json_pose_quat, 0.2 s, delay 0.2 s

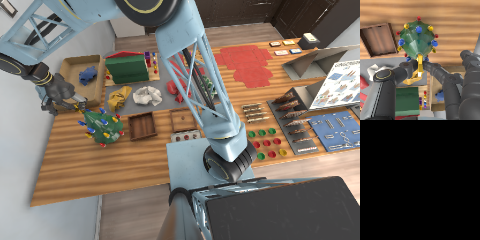R 400 629 1118, 0 6 -100, 9 99 6, 4, tips 0 -15 175, 30 95 176, 0 12 178, -30 94 176. Base. Camera 1 194 1655, 43 -7 -90, -15 -99 0
{"arm": {"position": [0.400, 0.629, 1.118], "rotation": [0.000, -0.045, -0.999, -0.030], "gripper": 0.004, "thumb": [0.000, -0.015, 0.175], "index": [0.030, 0.095, 0.176], "middle": [0.000, 0.012, 0.178], "ring": [-0.030, 0.094, 0.176]}, "base": [0.000, 0.000, 0.000]}

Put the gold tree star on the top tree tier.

{"arm": {"position": [0.401, 0.629, 1.107], "gripper": 0.000, "thumb": [0.000, -0.008, 0.172], "index": [0.030, 0.095, 0.177], "middle": [0.000, 0.000, 0.172]}}
